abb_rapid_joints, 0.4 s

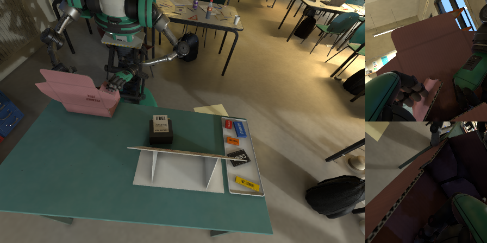R joints 57 27 -55 77 79 -62 -68, 572 -46 795, 27 2 -96, -6 100 1, 0, tips 9 42 122, 21 39 121, 3 52 126, -12 51 122, -27 53 109. L joints 20 52 -48 123 -40 -30 99, 498 74 873, 60 -45 -66, -70 10 -70, 65, tips 15 -9 125, 20 -89 126, 4 -90 125, -13 -88 122, -27 -89 109. Torso joints 231. Base. Camera 1219 448 1557, -62 6 -78, -7 99 13
T_ROB_R: MoveAbsJ [57.3,27.5,-54.8,77.0,78.6,-61.8,-67.6], vmax, fine, tool0;
T_ROB_R: g_MoveTo 0.0;
T_ROB_R: Set_thumb [9.0,41.7,122.1];
T_ROB_R: Set_index [21.0,39.1,121.3];
T_ROB_R: Set_middle [3.0,51.8,125.7];
T_ROB_R: Set_ring [-12.4,50.7,121.7];
T_ROB_R: Set_little [-27.5,53.3,109.4];
T_ROB_L: MoveAbsJ [19.7,52.4,-48.2,123.2,-39.8,-29.9,99.0], vmax, fine, tool0;
T_ROB_L: g_MoveTo 65.5;
T_ROB_L: Set_thumb [15.1,-9.3,124.9];
T_ROB_L: Set_index [20.1,-89.1,125.7];
T_ROB_L: Set_middle [3.7,-90.4,125.4];
T_ROB_L: Set_ring [-12.7,-87.9,121.8];
T_ROB_L: Set_little [-27.0,-89.0,109.2];
Set_torso [231.3];
Set_base [0.0,0.0,0.0];

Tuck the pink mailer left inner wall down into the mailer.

T_ROB_R: MoveAbsJ [56.7,27.2,-55.1,76.1,78.7,-61.5,-68.3], vmax, fine, tool0;
T_ROB_R: Set_thumb [10.0,42.1,122.0];
T_ROB_R: Set_index [26.5,51.7,126.6];
T_ROB_R: Set_middle [3.1,50.3,125.8];
T_ROB_R: Set_ring [-12.4,50.6,121.8];
T_ROB_R: Set_little [-27.5,54.0,109.3];
T_ROB_L: MoveAbsJ [41.8,57.3,-63.4,123.0,-4.7,-31.9,73.5], vmax, fine, tool0;
T_ROB_L: g_MoveTo 67.5;
T_ROB_L: Set_thumb [15.1,-5.6,124.9];
T_ROB_L: Set_index [20.8,-88.7,125.8];
T_ROB_L: Set_middle [3.7,-88.2,125.4];
T_ROB_L: Set_ring [-12.7,-88.6,121.8];
T_ROB_L: Set_little [-28.0,-91.0,109.3];
